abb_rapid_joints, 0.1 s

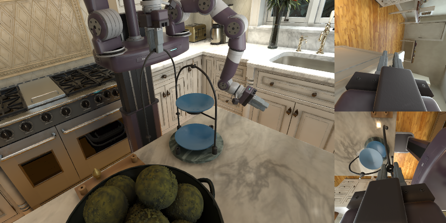R joints -20 -11 16 132 -1 45 99, 274 -113 419, -1 -2 -100, -98 -21 1, 22. L joints 21 79 37 78 -1 -78 74, 484 344 61, 85 30 -44, 49 -12 86, 18. Torso joints 995. Base. Camera 863 -527 587, -69 51 -51, 63 77 -10
T_ROB_R: MoveAbsJ [-20.3,-11.3,15.9,131.5,-0.9,44.7,98.7], vmax, fine, tool0;
T_ROB_R: g_MoveTo 21.6;
T_ROB_L: MoveAbsJ [20.6,79.5,36.8,78.0,-0.9,-78.2,73.7], vmax, fine, tool0;
T_ROB_L: g_MoveTo 18.3;
Set_torso [994.6];
Set_base [0.0,0.0,0.0];

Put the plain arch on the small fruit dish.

T_ROB_R: MoveAbsJ [-24.9,-6.3,15.7,126.0,-0.4,45.0,105.4], vmax, fine, tool0;
T_ROB_R: g_MoveTo 0.0;
T_ROB_L: MoveAbsJ [20.6,79.5,36.8,78.0,-1.0,-78.2,73.7], vmax, fine, tool0;
Set_base [0.0,0.1,0.0];
